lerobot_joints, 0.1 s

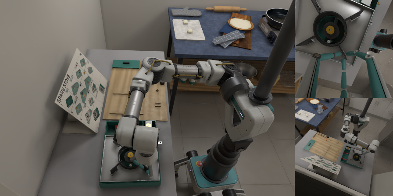R joints 109 4 -91 76 -80 97 91, 515 131 108, -4 -8 -100, -95 31 1, 19, tips 0 -16 200, 14 8 200, -14 8 200. Torso joints 227. Base. Camera 592 474 963, -12 -65 -75, -99 14 4
{"j1.pos": 109.2, "j2.pos": 3.6, "j3.pos": -91.0, "j4.pos": 76.2, "j5.pos": -79.6, "j6.pos": 97.0, "j7.pos": 91.0, "grip.pos": 11, "thumb_x.pos": 0.0, "thumb_y.pos": -16.3, "thumb_z.pos": 200.0, "index_x.pos": 13.9, "index_y.pos": 8.1, "index_z.pos": 199.7, "middle_x.pos": -13.7, "middle_y.pos": 7.9, "middle_z.pos": 199.5, "t1.pos": 227.2, "forward.pos": 0.0, "left.pos": 0.0, "turn_left.pos": 0.0}

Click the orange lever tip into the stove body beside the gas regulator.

{"j1.pos": 111.7, "j2.pos": 10.3, "j3.pos": -89.0, "j4.pos": 83.3, "j5.pos": -77.9, "j6.pos": 100.8, "j7.pos": 83.4, "grip.pos": 18, "thumb_x.pos": 0.0, "thumb_y.pos": -22.0, "thumb_z.pos": 200.0, "index_x.pos": 19.6, "index_y.pos": 11.4, "index_z.pos": 199.7, "middle_x.pos": -19.4, "middle_y.pos": 11.2, "middle_z.pos": 199.5, "t1.pos": 227.2, "forward.pos": 0.0, "left.pos": -0.1, "turn_left.pos": 0.0}
